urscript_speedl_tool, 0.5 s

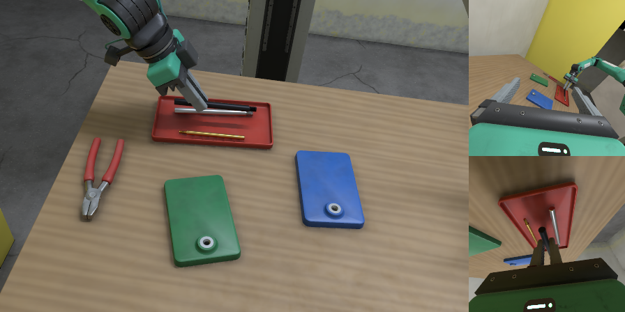R -17 557 671, 55 84 -1, 2 -1 100, 11. L 452 374 490, -98 7 -18, -19 -32 93, 110. Camera 613, 6 72 69, 100 -8 0

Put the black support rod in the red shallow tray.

speedl(in_tool([0.027, -0.011, 0.058, -0.01, 0.00, -0.01]), a=5) # right
rq_move(255) # right
speedl(in_tool([0.000, 0.000, 0.000, 0.00, 0.00, 0.00]), a=5) # left
rq_move(0) # left
